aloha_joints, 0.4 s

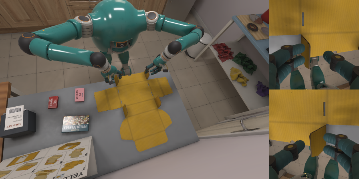R joints 130 82 -83 120 -61 69 -25, 439 -117 91, 0 37 -93, -1 -93 -37, 31, tips 0 -24 146, 12 24 147, -12 23 147. L joints 112 78 -59 119 -67 79 -21, 440 117 92, 0 -38 -93, -1 -93 38, 30, tips 0 24 146, 12 -23 146, -12 -23 147. Torso joints 347. Base. Camera 810 -226 798, -35 26 -90, 31 94 15
[1.947, 1.364, -1.024, 2.082, -1.163, 1.374, -0.367, 0.24, 0.000, 0.024, 0.146, 0.012, -0.023, 0.146, -0.012, -0.023, 0.147, 2.276, 1.425, -1.445, 2.096, -1.067, 1.206, -0.428, 0.24, 0.000, -0.024, 0.146, 0.012, 0.024, 0.147, -0.012, 0.023, 0.147, 0.347, 0.000, 0.000, 0.000]

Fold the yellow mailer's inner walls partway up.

[1.940, 1.359, -1.100, 1.888, -1.231, 1.489, -0.566, 0.24, 0.000, 0.024, 0.145, 0.012, -0.023, 0.146, -0.012, -0.023, 0.147, 2.235, 1.409, -1.494, 1.904, -1.126, 1.338, -0.608, 0.24, 0.000, -0.024, 0.146, 0.012, 0.023, 0.147, -0.012, 0.023, 0.147, 0.348, 0.000, 0.000, 0.000]
